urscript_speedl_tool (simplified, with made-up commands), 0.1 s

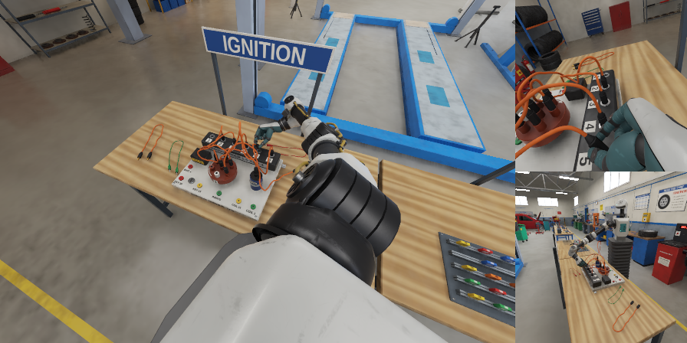R 3 610 579, -45 64 -62, -79 3 61, 2, tips 18 35 124, 16 60 125, 7 45 62, -10 43 56, -22 42 51. Base. Head -52 55. Camera 736, 0 82 57, 100 0 0

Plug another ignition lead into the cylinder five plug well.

speedl(in_tool([0.007, 0.001, 0.000, 0.00, 0.00, 0.00]), a=5)
rq_move(255)
set_thumb([0.000, 0.000, 0.000])
set_index([0.000, 0.000, 0.000])
set_middle([0.000, 0.000, 0.000])
set_ring([0.000, 0.000, 0.000])
set_little([0.000, 0.000, 0.000])
set_base([0.000, 0.000, 0.00])
set_head([0.00, 0.00])
